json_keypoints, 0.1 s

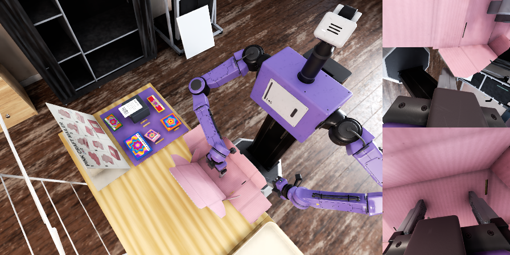R 437 -34 815, 0 0 -100, 0 -100 0, 94. L 278 180 827, 0 -73 -68, -1 -68 73, 0. Base. Camera 820 219 2000, -32 -38 -87, -79 62 2
{"right": {"points": [437.5, -34.4, 934.9, 437.6, 22.6, 814.9, 437.2, -91.4, 814.8]}, "left": {"points": [277.5, 267.9, 908.2, 277.9, 173.2, 833.9, 278.1, 186.8, 819.2]}, "base": [0.0, 0.0, 0.000]}

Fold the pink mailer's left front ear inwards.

{"right": {"points": [438.5, -35.7, 926.3, 438.1, 21.9, 806.6, 437.2, -92.1, 806.1]}, "left": {"points": [306.8, 266.8, 914.6, 307.3, 172.2, 840.1, 307.4, 185.8, 825.5]}}
